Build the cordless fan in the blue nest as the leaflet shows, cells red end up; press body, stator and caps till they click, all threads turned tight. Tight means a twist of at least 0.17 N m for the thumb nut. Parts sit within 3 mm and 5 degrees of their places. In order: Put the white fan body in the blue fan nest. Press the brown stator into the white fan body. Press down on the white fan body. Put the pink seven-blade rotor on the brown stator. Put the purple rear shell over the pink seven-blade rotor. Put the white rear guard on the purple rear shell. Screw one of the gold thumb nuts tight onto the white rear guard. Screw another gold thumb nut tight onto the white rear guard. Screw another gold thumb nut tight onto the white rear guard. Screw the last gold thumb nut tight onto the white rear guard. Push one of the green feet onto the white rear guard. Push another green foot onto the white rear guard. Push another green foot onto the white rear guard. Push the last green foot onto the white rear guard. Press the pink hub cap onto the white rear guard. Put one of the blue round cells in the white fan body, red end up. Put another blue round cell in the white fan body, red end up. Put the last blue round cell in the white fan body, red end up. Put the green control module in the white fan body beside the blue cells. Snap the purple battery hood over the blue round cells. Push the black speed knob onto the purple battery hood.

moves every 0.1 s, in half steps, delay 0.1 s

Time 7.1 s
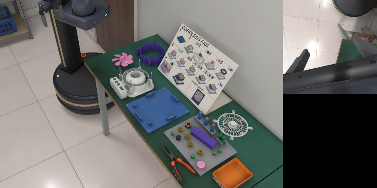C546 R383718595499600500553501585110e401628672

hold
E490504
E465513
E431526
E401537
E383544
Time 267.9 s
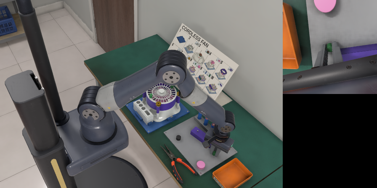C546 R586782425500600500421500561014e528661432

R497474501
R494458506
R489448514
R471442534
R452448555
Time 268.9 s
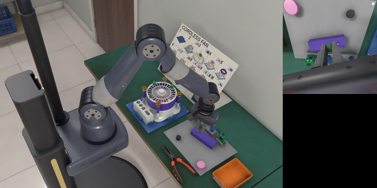C546 R567760447501600500421501561014e507641445

R438468574
R439468572
R439468572
R439468572
R440468571
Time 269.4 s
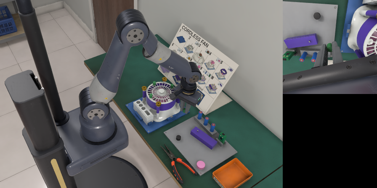C546 R550751468501600500421501561014e492633452

R441470569
R447474563
R458486549
R474496533
R486500517
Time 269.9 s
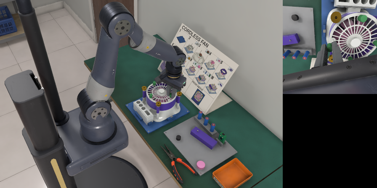C546 R538746483501600501421500561014e482630455

R497500505500500500500
hold
R501500498
hold
hold
hold
R501500498
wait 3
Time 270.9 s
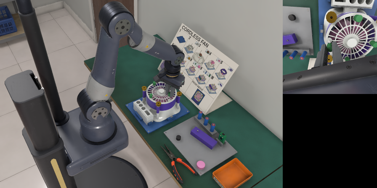C546 R537747484501600500421500561014e482630455

R499516497
R501532496
R502532497
R501526498
R498524499
R498522499
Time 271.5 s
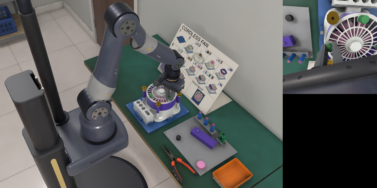C546 R538753483501600501421500561014e487632458

R499522497
hold
hold
R499504497
R499496497
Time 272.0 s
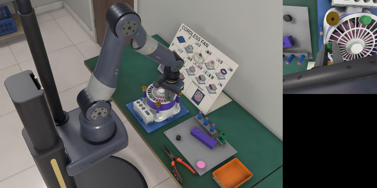C546 R538755483501600501421500561014e488632458

hold
hold
hold
R499498497499500502510
R499500497499500502506
hold
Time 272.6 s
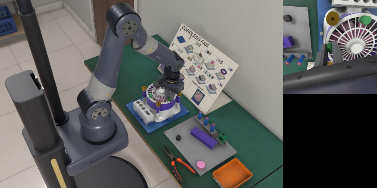C546 R538755483500600501421500561020e488632458

hold
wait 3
R500484500
R501470498500500500526
R505460484
R514462464500502500500
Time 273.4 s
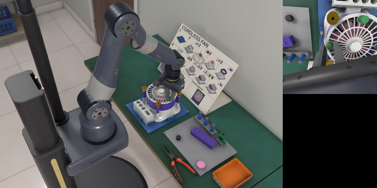C546 R538750483500600500421500561028e484631456

R526478438501504498500
R533500419500504500500
R538516412500506500500
R538526412498508499500
R535530413498508499500
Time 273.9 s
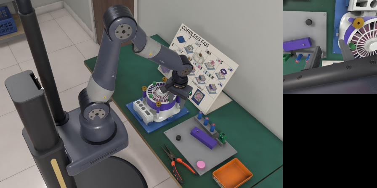C546 R546749464500600501423500564046e488631449

R536532411498506499500
R537532414500506500500
R538534412500506500500
R538534412498506499500
R536532411498506499500
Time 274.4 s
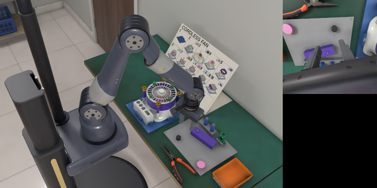C546 R556758440500600501428500569046e501637440

R536532411498506499500
R537532414498506499500
R536532419498506499500
R531530427500506500500
R523528443500504500500
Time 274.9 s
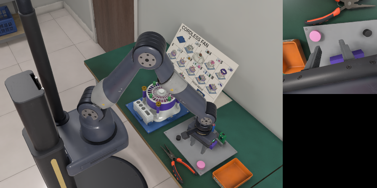C546 R566766416500600501432500573046e512646428

R513524465498502499500
R505514484
R501504496
hold
hold
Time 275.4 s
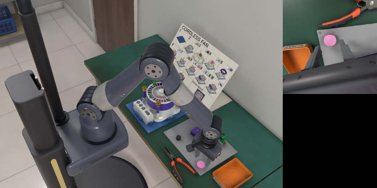C546 R568771410501600500433500574046e515648425

hold
hold
R499498502
hold
R499498502
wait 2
R497516501
R497532501
R497538501
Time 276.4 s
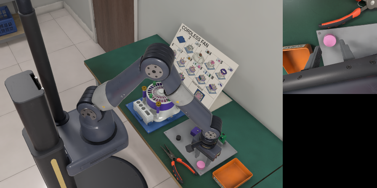C546 R568774410501600500433500574046e516650425

R498534499
R498530499
R498526499
R499514502
R499504502
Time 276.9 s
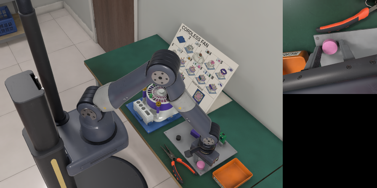C546 R568782410500600500433500574046e521654424

hold
R498500499500500500460
R498500499500500500460
R500498500500500500460
R500498500500500500463
hold
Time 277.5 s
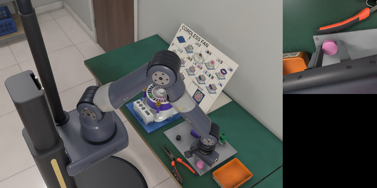C546 R568782410500600500433500574035e521654424

hold
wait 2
R499488502
R498474503
R493456510
R488446523
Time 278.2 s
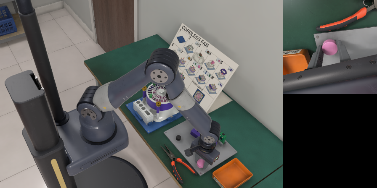C546 R568777411501600500433500574035e518651425

R475444550
R464450574
R459454588
R458460590
R458462590
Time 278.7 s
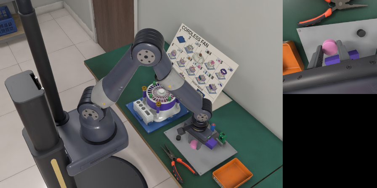C546 R559763430501600500433501574035e505640436

R457460592
R458460590
R458462590
R458462590
R457460592
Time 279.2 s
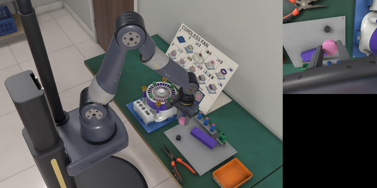C546 R548753455501600500433501574035e491632447

R457460592
R457464592
R457476592
R456488593
R458494594
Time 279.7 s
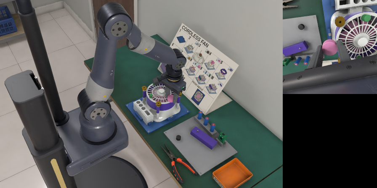C546 R536745481501600500433501574035e480629453

R462498588
R471506567
R479512546
R490508522
R497502505500500500500
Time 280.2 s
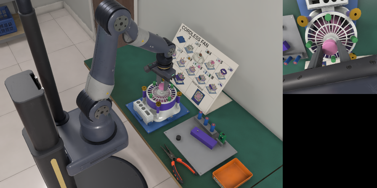C546 R529746497501600500433500574035e479630459

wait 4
R501500498
hold
hold
R501514498
R501526498
R500528500
